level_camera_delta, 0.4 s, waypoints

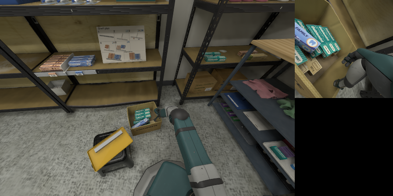R 115 940 575, 20 98 6, -40 3 92, 59, tips 13 9 124, 22 83 125, 4 83 125. Base. Head 35 49. Camera 1129, 0 75 66, 100 0 0

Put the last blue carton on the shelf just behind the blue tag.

R444448496500491501499t501500500i500500500m501500500 B500500500 E500500
